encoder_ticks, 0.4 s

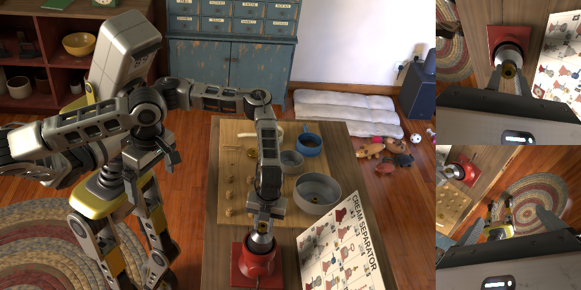R joints 158 35 -121 90 -39 105 -134, 354 -192 1330, 0 0 -100, 0 -100 0, 110. L joints 95 24 -100 80 -84 83 166, 509 102 993, 0 0 -100, 93 36 0, 27. Torso joints 464. Base. Camera 840 -676 2036, -41 63 -66, 82 57 4
3842,2451,669,3069,1608,3247,524,110,3128,2319,905,2957,1089,2987,3940,27,464,0,0,2048

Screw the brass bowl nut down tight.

3842,2451,669,3069,1608,3247,524,110,3122,2321,914,2958,1082,2992,3694,24,464,0,0,2048
